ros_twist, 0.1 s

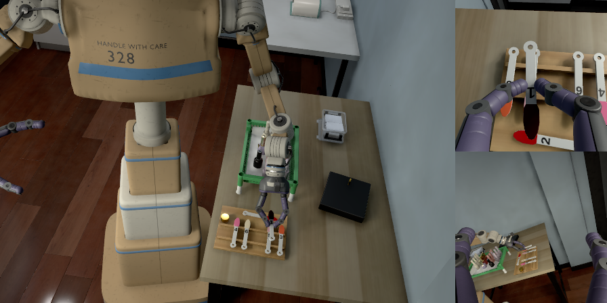R 427 -248 478, 23 97 -7, 87 -24 -43, 126, tips 0 -74 146, 0 74 147. L 346 353 70, 63 -11 -77, -17 -99 0, 6, tips 0 12 145, 0 -11 146. Base. Camera 1113 33 1123, -71 15 -69, 14 99 7

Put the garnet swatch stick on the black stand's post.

right_twist: {linear: {x: 0.000, y: 0.000, z: 0.000}, angular: {x: 0.00, y: 0.00, z: 0.00}}
right_gripper: {position: 0.126}
right_thumb: {thumb_x: 0.000, thumb_y: 0.000, thumb_z: 0.000}
right_index: {index_x: 0.000, index_y: 0.000, index_z: 0.000}
left_twist: {linear: {x: -0.053, y: 0.239, z: 0.019}, angular: {x: -0.01, y: -0.03, z: 0.51}}
left_gripper: {position: 0.000}
left_thumb: {thumb_x: 0.000, thumb_y: 0.000, thumb_z: 0.000}
left_index: {index_x: 0.000, index_y: 0.000, index_z: 0.000}
cmd_vel: {linear: {x: 0.000, y: 0.000}, angular: {z: 0.00}}
